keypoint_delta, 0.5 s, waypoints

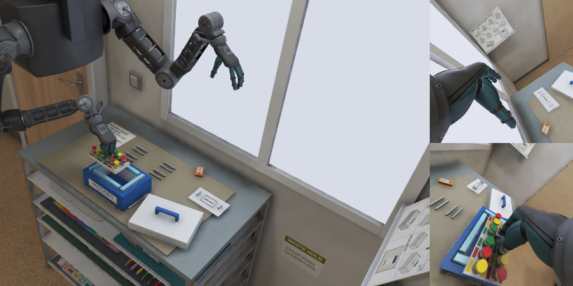R -326 1079 1295, 0 100 1, 77 1 -64, 0, tips 15 39 124, 16 54 126, 6 45 62, -10 42 56. L 115 745 1380, 0 100 0, -77 0 63, 96, tips 15 12 123, 21 -106 124, 4 -106 125, -13 -107 122. Base. Camera 1270, 6 60 79, 99 -11 0

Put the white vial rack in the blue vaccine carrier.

R536526481502499498501499497t502511496i502489495m500500500r500500500 L500500500500500500500500500 B500500500
